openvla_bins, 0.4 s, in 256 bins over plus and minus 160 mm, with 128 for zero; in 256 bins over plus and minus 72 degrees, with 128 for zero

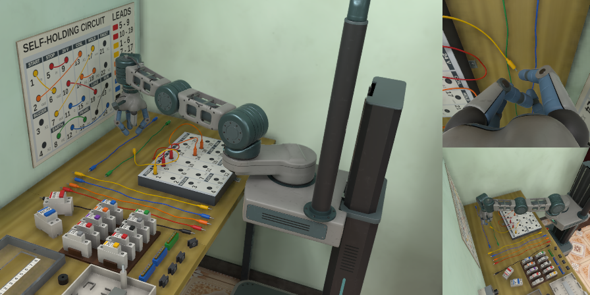R -331 -62 1827, -6 88 47, -34 -46 82, 0, tips 0 28 121, 20 0 157, 0 45 158, -20 0 157. Base. Camera 870, 6 -88 -47

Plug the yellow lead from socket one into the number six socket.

134 161 122 120 138 131 0 128 128 128 128 128 128 128 128 128 128 128 128 128 128 128
